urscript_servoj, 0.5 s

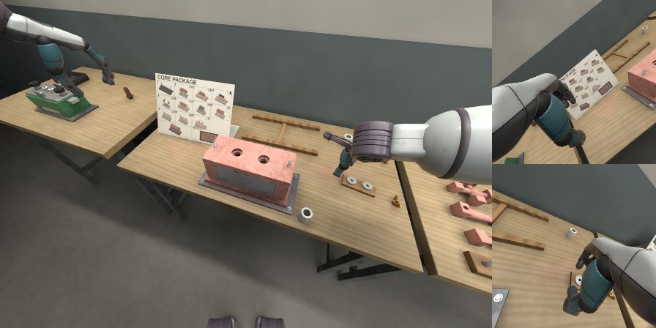R joints 135 68 -130 130 45 -82 115, 593 -367 119, -1 0 -100, 72 -69 0, 28, tips 25 25 134, 25 92 135, 8 55 93. L joints 143 77 -104 99 103 -63 -8, 706 461 381, -1 -1 -100, -87 49 0, 69, tips 21 -13 153, 29 -103 155, 6 -103 155. Torso joints 445. Base. Head 0 51. Camera 208 0 614, 63 0 -78, 0 -100 0
servoj([2.3610, 1.1863, -2.2704, 2.2731, 0.7809, -1.4241, 2.0018]) # right
rq_move(194) # right
set_thumb([0.025, 0.025, 0.134]) # right
set_index([0.025, 0.092, 0.135]) # right
set_middle([0.008, 0.055, 0.093]) # right
servoj([2.4897, 1.3413, -1.8203, 1.7283, 1.7997, -1.1069, -0.1417]) # left
rq_move(106) # left
set_thumb([0.021, -0.013, 0.153]) # left
set_index([0.029, -0.103, 0.155]) # left
set_middle([0.006, -0.103, 0.155]) # left
set_torso([0.445])
set_base([0.000, 0.000, 0.0000])
set_head([-0.0002, 0.8912])

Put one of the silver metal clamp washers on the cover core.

servoj([2.1890, 1.3065, -2.2205, 2.1643, 0.6552, -1.3430, 1.9835]) # right
rq_move(193) # right
set_thumb([0.024, 0.025, 0.133]) # right
servoj([2.4875, 1.3411, -1.8215, 1.7268, 1.8002, -1.1058, -0.1435]) # left
rq_move(107) # left
set_torso([0.446])
set_base([0.000, 0.000, 0.0002])
